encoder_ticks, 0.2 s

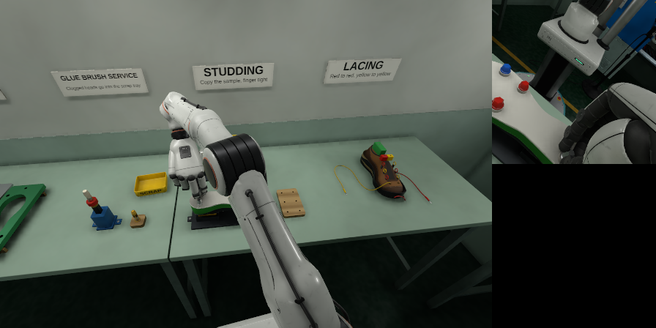R joints -17 50 55 -48 144 139, 600 180 146, 0 -2 -100, -100 -4 0, 3, tips 21 54 177, 34 77 178, 9 79 177, -14 60 80, -31 60 72. Torso joints 538. Base. Camera 25 139 761, 73 -17 -67, -22 -97 0
1851,2614,2677,1503,3684,3631,3,21,54,177,34,77,178,9,79,177,-14,60,80,-31,60,72,538,0,0,2048

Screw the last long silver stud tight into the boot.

1875,2600,2700,1604,3626,3753,3,21,53,177,34,78,178,9,80,177,-13,59,81,-31,59,73,538,0,0,2048
